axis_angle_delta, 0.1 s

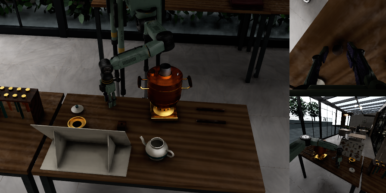R 614 -362 38, 0 0 -100, 94 35 0, 50. Base. Camera 2011 -619 1243, -73 25 -64, 32 95 0

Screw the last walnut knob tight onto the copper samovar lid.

position: 0.0 0.0 0.0; rotation: -0.27 -0.24 -0.93 0.1; gripper: 1.7
base: 0.0 0.0 0.0
